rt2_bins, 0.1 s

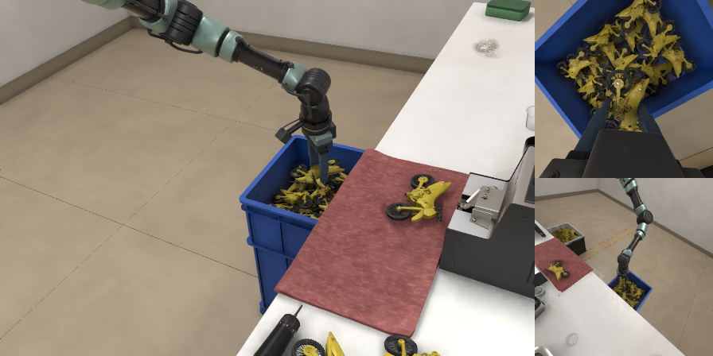R 467 75 568, 6 13 -99, 11 -99 -12, 44. Camera 169 -836 1314, 15 77 -62, 96 -26 -9

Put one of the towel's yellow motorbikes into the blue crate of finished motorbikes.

0 128 128 122 128 128 128 133
